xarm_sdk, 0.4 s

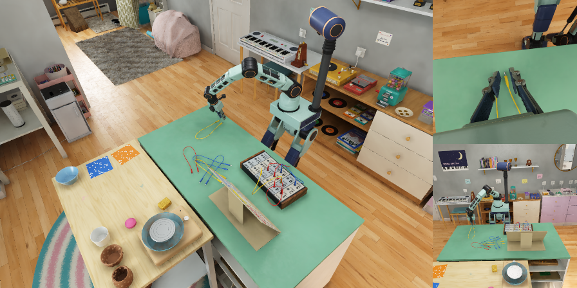R 349 -337 67, -37 -5 -93, -17 99 1, 26. Base. Camera 1296 1012 1342, -40 -61 -68, -81 59 -6
arm.set_servo_cartesian([348.8, -337.4, 67.4, 179.4, -22.0, -170.1])
arm.set_gripper_position(158)
base.move(0.0, 0.0, 0.0)

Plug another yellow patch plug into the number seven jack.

arm.set_servo_cartesian([363.5, -338.7, 47.3, 179.7, -34.7, -171.0])
base.move(0.0, 0.1, 0.0)
